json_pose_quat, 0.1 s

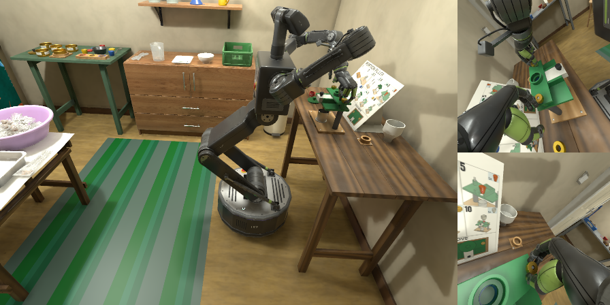R 372 -81 983, 1 0 -100, 60 -80 0, 18, tips 15 31 123, 25 63 125, 7 63 125, -10 40 60, -21 40 54. L 373 141 1009, 1 0 -100, -26 97 0, 37, tips 16 -21 124, 24 -72 125, 6 -73 125, -9 -40 66, -21 -39 60. Base. Camera -157 -1244 1476, -2 80 -60, 100 5 3
{"right": {"position": [0.372, -0.081, 0.983], "rotation": [0.000, -0.949, -0.315, -0.006], "gripper": 0.018, "thumb": [0.015, 0.031, 0.123], "index": [0.025, 0.063, 0.125], "middle": [0.007, 0.063, 0.125], "ring": [-0.010, 0.040, 0.060], "little": [-0.021, 0.040, 0.054]}, "left": {"position": [0.373, 0.141, 1.009], "rotation": [0.006, -0.129, 0.992, -0.001], "gripper": 0.037, "thumb": [0.016, -0.021, 0.124], "index": [0.024, -0.072, 0.125], "middle": [0.006, -0.073, 0.125], "ring": [-0.009, -0.040, 0.066], "little": [-0.021, -0.039, 0.060]}, "base": [0.000, 0.000, 0.000]}

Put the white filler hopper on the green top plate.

{"right": {"position": [0.372, -0.081, 0.982], "rotation": [0.000, -0.980, -0.200, -0.003], "gripper": 0.003, "thumb": [0.019, 0.060, 0.111], "index": [0.022, 0.048, 0.119], "middle": [0.006, 0.048, 0.118], "ring": [-0.010, 0.041, 0.058], "little": [-0.021, 0.040, 0.052]}, "left": {"position": [0.369, 0.196, 0.998], "rotation": [0.005, -0.128, 0.992, 0.000], "thumb": [0.015, -0.021, 0.124], "index": [0.024, -0.073, 0.125]}}
